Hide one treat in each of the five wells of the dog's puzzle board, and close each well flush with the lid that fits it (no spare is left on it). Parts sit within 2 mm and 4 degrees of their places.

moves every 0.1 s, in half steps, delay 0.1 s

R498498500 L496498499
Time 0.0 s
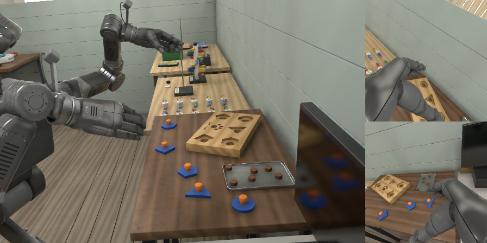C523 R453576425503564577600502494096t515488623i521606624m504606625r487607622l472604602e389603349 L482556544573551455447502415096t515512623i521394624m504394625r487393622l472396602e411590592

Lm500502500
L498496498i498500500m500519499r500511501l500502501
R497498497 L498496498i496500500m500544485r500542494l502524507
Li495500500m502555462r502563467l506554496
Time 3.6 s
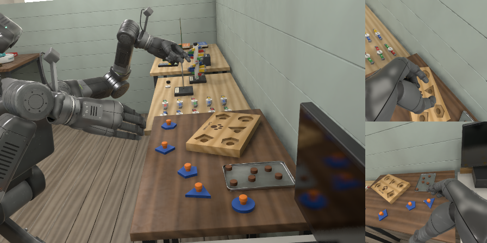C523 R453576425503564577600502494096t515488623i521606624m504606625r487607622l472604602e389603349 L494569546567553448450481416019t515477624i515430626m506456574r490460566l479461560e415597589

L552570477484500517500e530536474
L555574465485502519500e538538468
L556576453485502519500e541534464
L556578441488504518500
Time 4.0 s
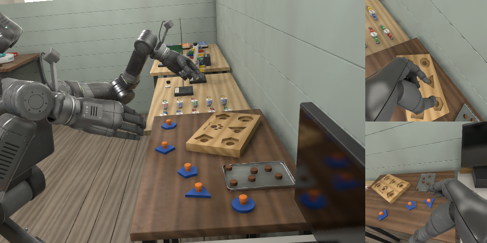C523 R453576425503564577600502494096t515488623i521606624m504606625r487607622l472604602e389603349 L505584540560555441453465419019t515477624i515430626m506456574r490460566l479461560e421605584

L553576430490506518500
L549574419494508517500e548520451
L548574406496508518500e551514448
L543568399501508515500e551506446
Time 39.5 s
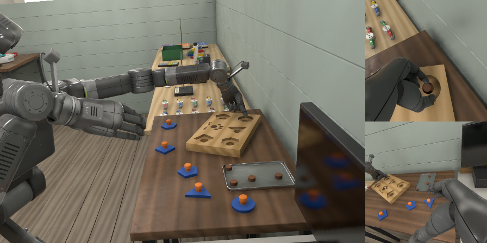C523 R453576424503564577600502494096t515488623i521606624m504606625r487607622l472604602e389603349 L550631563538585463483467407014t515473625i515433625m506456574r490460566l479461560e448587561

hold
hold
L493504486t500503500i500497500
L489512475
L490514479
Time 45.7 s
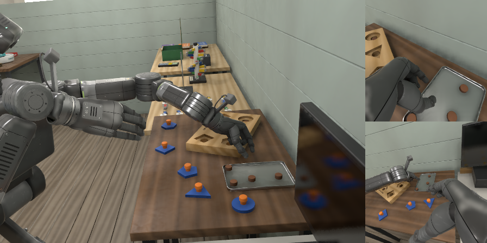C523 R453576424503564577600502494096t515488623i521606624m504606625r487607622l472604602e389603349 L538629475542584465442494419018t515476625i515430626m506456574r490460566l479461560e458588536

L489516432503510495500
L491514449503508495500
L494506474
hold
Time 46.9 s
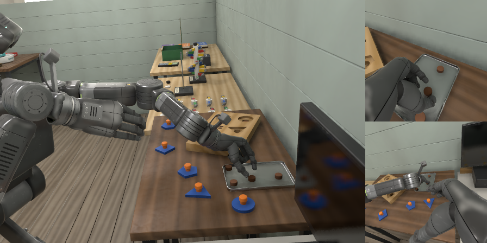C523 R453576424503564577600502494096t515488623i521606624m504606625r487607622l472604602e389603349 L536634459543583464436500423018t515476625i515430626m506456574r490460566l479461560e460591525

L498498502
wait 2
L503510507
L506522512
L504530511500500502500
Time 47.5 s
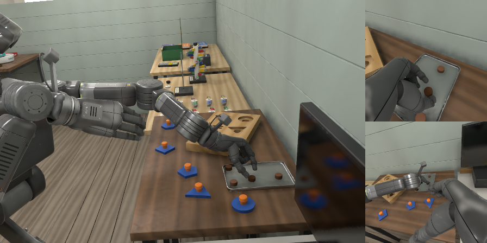C523 R453576424503564577600502494096t515488623i521606624m504606625r487607622l472604602e389603349 L537636459543583464436500423018t515476625i515430626m506456574r490460566l479461560e460591525

L501528504
L500518502
hold
hold
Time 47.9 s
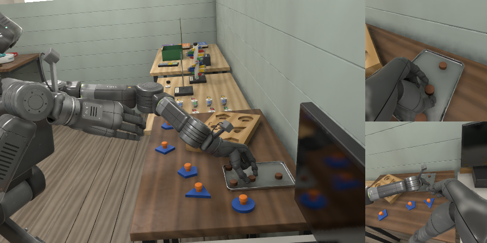C523 R453576424503564577600502494096t515488623i521606624m504606625r487607622l472604602e389603349 L537640460542583464436500423018t515476625i515430626m506456574r490460566l479461560e460594525

hold
Lt500497500i500505500
Lt500491500i500507500
Lt500489500i501507500
Lt500495500i501508500
Lt499498499i500505499
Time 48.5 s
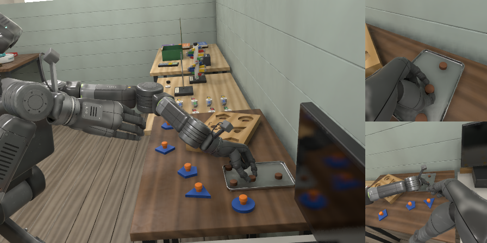C523 R453576424503564577600502494096t515488623i521606624m504606625r487607622l472604602e389603349 L537640460543583464436500423009t516469625i515435626m506456574r490460566l479461560e459594526

Lt499496499i500507498m500500499r500500499l500500499
Lt500492498i501509497m500500497r500500497l501500497
hold
L498496502t500491498m500500497r500500497l501499497
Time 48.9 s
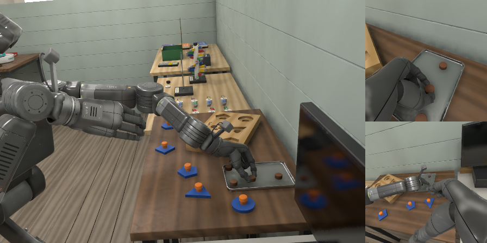C523 R453576424503564577600502494096t515488623i521606624m504606625r487607622l472604602e389603349 L537640460542583464436500423007t515469625i515438626m506456573r490460565l479461558e459594526

L499482506m500500497r500500497l500500497e502486502
L499464514t500493498i501507498m500500497
L499446533500498498500t501495499i501505499m500500497r499499498l500499498
L496442552500496500500
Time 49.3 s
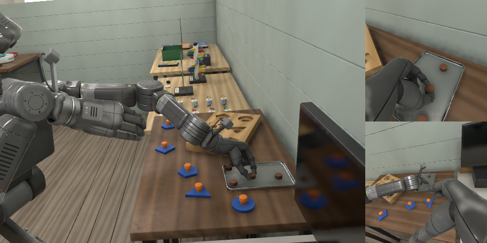C523 R453576424503564577600502494096t515488623i521606624m504606625r487607622l472604602e389603349 L538638462542583464436500423007t515469625i515438626m506456569r491460561l479461555e460592527

L497450579500494500500t501494498l500499500
L499464598500492500500r500499500e484482572
L498480608500492500500e478486579
L498490610500494500500e475492576
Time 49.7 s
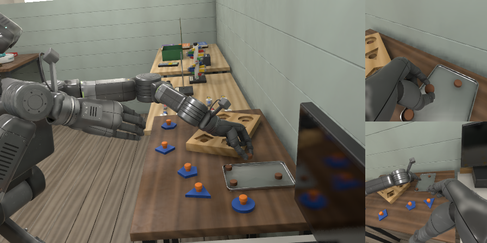C523 R453576424503564577600502494096t515488623i521606624m504606625r487607622l472604602e389603349 L537628476544583466439500421007t516469624i516437626m506456568r490459560l478460554e457588539

L500496611500494500500e469498575
L500496611500494500500
L498498610500492500500
L496498608500492500500
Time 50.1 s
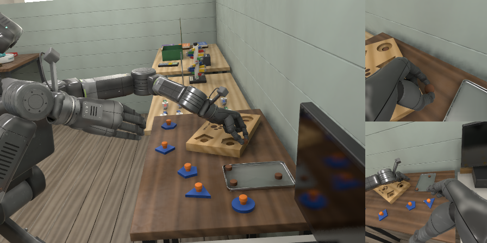C523 R453576424503564577600502494096t515488623i521606624m504606625r487607622l472604602e389603349 L538627499546583468443500418007t516469624i516437626m506456568r490459560l478460554e451587555

L498500610502492500500
L498502610502494500500e459496556
L498504602500494498500e460496551
L498506592500494498500e467498540
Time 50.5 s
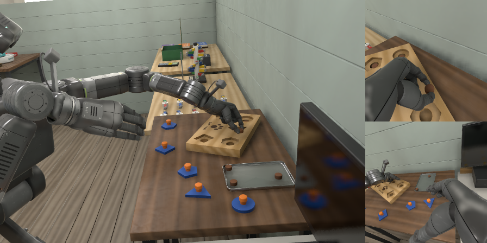C523 R453576424503564577600502494096t515488623i521606624m504606625r487607622l472604602e389603349 L538628522547583471447500415007t516469624i516437626m506456568r490459560l478460554e443587568

L498508571500494500500
L498506553500496500500
L498502528
hold
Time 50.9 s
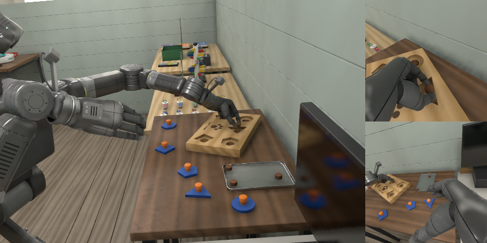C523 R453576425503564577600502494096t515488623i521606624m504606625r487607622l472604602e389603349 L538630538548583472450500413007t516469624i516437626m506456568r490459560l478460554e437587575

hold
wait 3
L497496497
hold
hold
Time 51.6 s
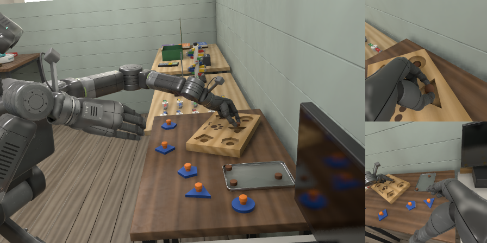C523 R453576425503564577600502494096t515488623i521606624m504606625r487607622l472604602e389603349 L538630539548583472450500413007t516469624i516437626m506456568r490459560l478460554e436587575

hold
L496508499
L496520499
L496524501
L498516500
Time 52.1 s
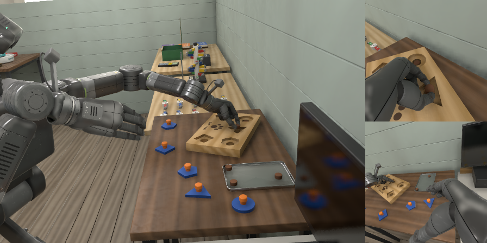C523 R453576425503564577600502494096t515488623i521606624m504606625r487607622l472604602e389603349 L537633539548583472450500413007t516469624i516437626m506456568r490459560l478460554e436588575

L498508500
hold
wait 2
Lt501497499i500503499
Lt500499500i500501500
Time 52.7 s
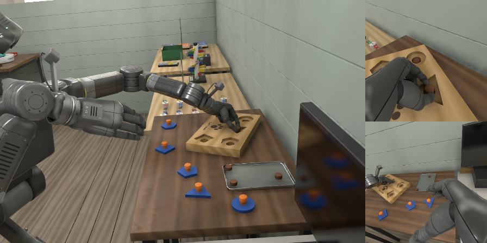C523 R453576425503564577600502494096t515488623i521606624m504606625r487607622l472604602e389603349 L537635539548583472450500413007t516469624i516437626m506456568r490459560l478460554e436589575

Lt500501500i500499500
Lt500502500i500498500
Lt500502500i500498500
Lt500503500i500497500
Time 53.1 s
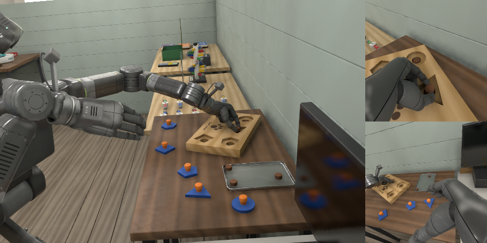C523 R453576425503564577600502494096t515488623i521606624m504606625r487607622l472604602e389603349 L538635539548583472450500413009t516470624i516436626m506456568r490459560l478460554e436589575

Lt500505500i500495500
hold
Lt499505500i499495500
hold
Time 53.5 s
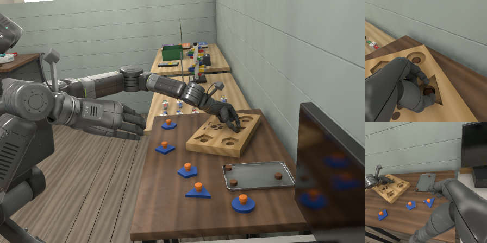C523 R453576424503564577600502494096t515488623i521606624m504606625r487607622l472604602e389603349 L538635539548583472450500413013t517473624i516433626m506456568r490459560l478460554e436589575

Li499496500
L498496500i499495500
L498492500497500505500t498502501i499498500m500501507r500501506l500501505
L500486502489500514500t499498500i500503499m500501506r500501505
L502484502483502523500t499493499i500508499m500500502r500500501l501500502
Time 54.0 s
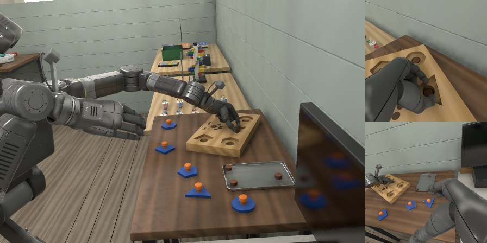C523 R453576424503564577600502494096t515488623i521606624m504606625r487607622l472604602e389603349 L537634539546584471450497413016t516475624i515431625m507457571r490459563l478460557e436588575

L502484500480502526500i501508499m500500497r500500497l501499498
L500484498480502526500t500495499r500500497
L501486496480502526500t500504501i500495501m500500502r500500502l500500502
L501488496483502521500i499494501m500499503r500500502l500501503
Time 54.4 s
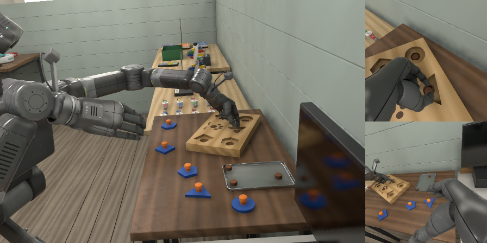C523 R453576425503564577600502494096t515488623i521606624m504606625r487607622l472604602e389603349 L538632539530586458452476416005t515468623i516439624m507457570r490459562l479460556e438587573

L500492498491502512500m500500502r500500502
Lm500500502r500500502
L496496499500500500500
hold
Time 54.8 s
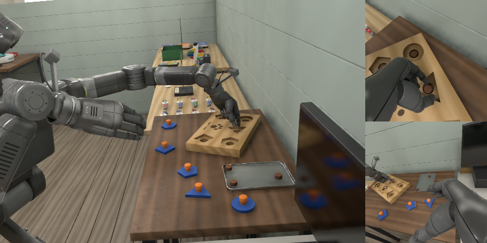C523 R453576425503564577600502494096t515488623i521606624m504606625r487607622l472604602e389603349 L538631539523585453453467418013t515473624i515433625m507457573r490460565l479461559e441586570

hold
L489506485t500503500i500497500
L479514473
L482514478
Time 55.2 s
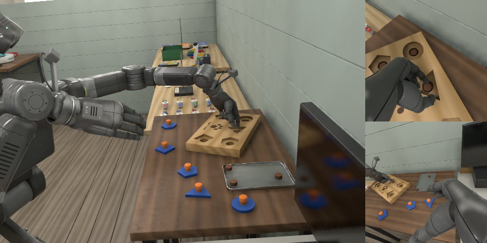C523 R453576425503564577600502494096t515488623i521606624m504606625r487607622l472604602e389603349 L536632537523585453453467418015t515475624i515432625m507457574r490459566l479461559e440586571

L490510492
L496508499
L498508500
L500502500
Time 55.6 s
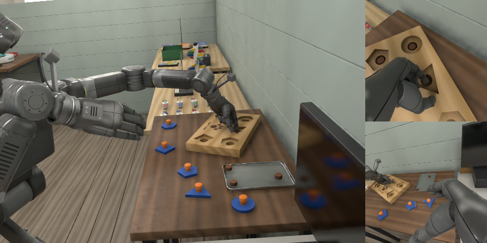C523 R453576424503564577600502494096t515488623i521606624m504606625r487607622l472604602e389603349 L535635535523585453453467418017t515476624i515430625m507457574r490460566l479461559e440587571

L500500500
L502500500i499498500e503494497
L502498500
L500494498i499497501
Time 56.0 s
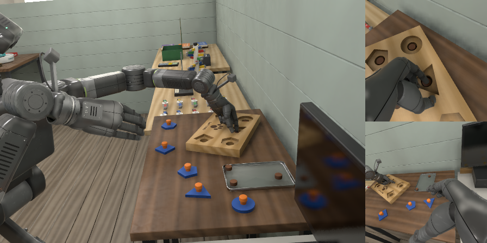C523 R453576424503564577600502494096t515488623i521606624m504606625r487607622l472604602e389603349 L535635535523585453453467418016t515476624i515432625m507457574r490459566l479461559e440587571

L498492498i499497501
L498488500i500497501
L500484502
L506478512
